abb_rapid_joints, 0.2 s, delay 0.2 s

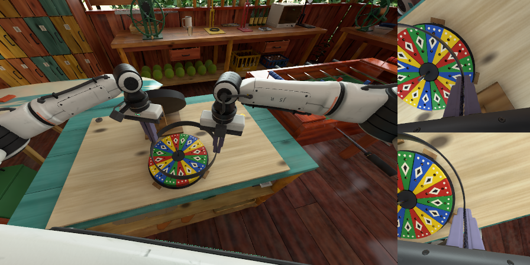R joints 90 16 -96 92 -90 85 81, 446 -26 128, -1 0 -100, -9 -100 0, 4. L joints 70 47 -69 101 78 -98 45, 470 238 126, 1 -1 -100, 9 100 -1, 4. Torso joints 392. Base. Head 7 49. Camera 148 10 558, 65 8 -75, 12 -99 0
T_ROB_R: MoveAbsJ [90.2,16.4,-95.5,91.8,-89.7,84.7,80.5], vmax, fine, tool0;
T_ROB_R: g_MoveTo 3.8;
T_ROB_L: MoveAbsJ [69.6,47.3,-68.6,101.1,77.6,-97.9,45.1], vmax, fine, tool0;
T_ROB_L: g_MoveTo 3.8;
Set_torso [392.0];
Set_base [0.0,0.0,0.0];
Set_head [6.9,48.8];

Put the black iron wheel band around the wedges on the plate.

T_ROB_R: MoveAbsJ [86.2,10.9,-98.0,88.7,-93.6,81.2,83.0], vmax, fine, tool0;
T_ROB_R: g_MoveTo 0.0;
T_ROB_L: MoveAbsJ [64.7,51.9,-69.5,101.4,75.0,-93.2,41.5], vmax, fine, tool0;
T_ROB_L: g_MoveTo 0.0;
